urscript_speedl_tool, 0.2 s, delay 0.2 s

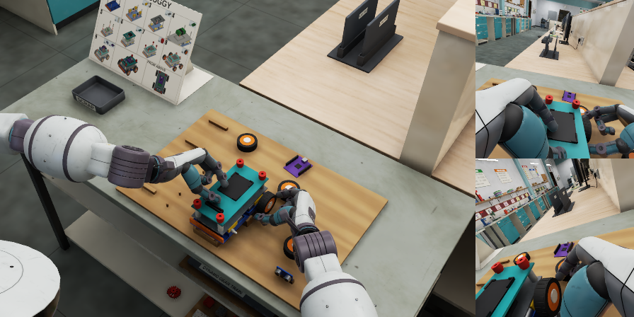R 83 1088 867, -65 56 51, 62 0 78, 48, tips 21 11 153, 21 104 154, 9 54 92. L -52 1018 864, 63 75 -20, -32 3 -95, 15, tips 22 -33 153, 23 -83 155, 9 -54 93. Base. Camera 1905, 0 72 69, 100 0 0

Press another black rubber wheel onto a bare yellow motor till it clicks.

speedl(in_tool([0.056, 0.001, -0.104, 0.02, -0.02, 0.02]), a=5) # right
rq_move(150) # right
set_thumb([0.000, 0.000, 0.000]) # right
set_index([0.000, 0.000, 0.000]) # right
set_middle([0.000, 0.000, 0.000]) # right
speedl(in_tool([0.000, 0.000, 0.000, 0.00, 0.00, 0.00]), a=5) # left
rq_move(210) # left
set_thumb([0.000, 0.000, 0.000]) # left
set_index([0.000, 0.000, 0.000]) # left
set_middle([0.000, 0.000, 0.000]) # left
set_base([0.000, 0.000, 0.00])
